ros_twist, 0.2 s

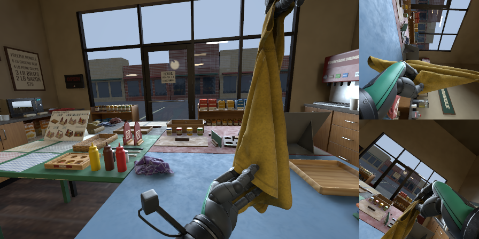R 564 -131 575, 81 12 -57, 56 8 82, 0, tips 15 43 122, 21 55 125, 4 54 124, -13 51 121, -28 52 109. L 515 -89 269, 23 -79 57, -95 -5 31, 0, tips 15 -41 123, 20 -54 125, 4 -55 124, -13 -52 122, -28 -54 109. Base. Head 8 -4. Camera 217 12 432, 97 14 -19, 13 -99 -4

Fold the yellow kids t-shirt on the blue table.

right_twist: {linear: {x: 0.000, y: 0.000, z: 0.000}, angular: {x: 0.00, y: 0.00, z: 0.00}}
right_gripper: {position: 0.000}
right_thumb: {thumb_x: 0.000, thumb_y: 0.000, thumb_z: 0.000}
right_index: {index_x: 0.000, index_y: 0.000, index_z: 0.000}
right_middle: {middle_x: 0.000, middle_y: 0.000, middle_z: 0.000}
right_ring: {ring_x: 0.000, ring_y: 0.000, ring_z: 0.000}
right_little: {little_x: 0.000, little_y: 0.000, little_z: 0.000}
left_twist: {linear: {x: 0.001, y: -0.003, z: -0.001}, angular: {x: 0.00, y: 0.00, z: 0.00}}
left_gripper: {position: 0.000}
left_thumb: {thumb_x: 0.000, thumb_y: 0.000, thumb_z: 0.000}
left_index: {index_x: 0.000, index_y: 0.000, index_z: 0.000}
left_middle: {middle_x: 0.000, middle_y: 0.000, middle_z: 0.000}
left_ring: {ring_x: 0.000, ring_y: 0.000, ring_z: 0.000}
left_little: {little_x: 0.000, little_y: 0.000, little_z: 0.000}
cmd_vel: {linear: {x: 0.000, y: 0.000}, angular: {z: 0.00}}
head: {pan: 0.00, tilt: 0.00}
